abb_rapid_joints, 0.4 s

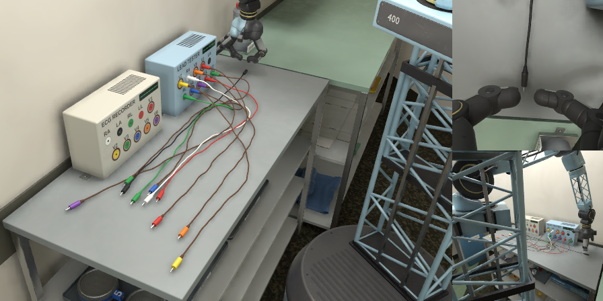R joints 75 65 -6 93 3 16 -31, 167 -703 60, -6 -11 -99, 65 -76 5, 16, tips 0 -21 158, 30 122 159, 0 18 160, -30 125 157. Torso joints 755. Base. Camera 1052 678 790, -42 -70 -57, -87 49 4
MoveAbsJ [75.1,65.2,-6.1,93.1,3.5,16.3,-31.5], vmax, fine, tool0;
g_MoveTo 16.2;
Set_thumb [0.0,-21.1,157.6];
Set_index [30.3,122.2,159.2];
Set_middle [0.0,18.3,160.0];
Set_ring [-30.3,124.8,156.5];
Set_torso [755.1];
Set_base [0.0,0.0,0.0];

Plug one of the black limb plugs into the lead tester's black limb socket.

MoveAbsJ [76.5,69.5,-4.6,91.0,1.7,13.4,-34.1], vmax, fine, tool0;
Set_thumb [0.0,-21.6,157.3];
Set_index [30.3,125.5,156.0];
Set_middle [0.0,17.8,159.9];
Set_ring [-30.3,124.9,156.4];
Set_base [0.1,0.0,0.0];
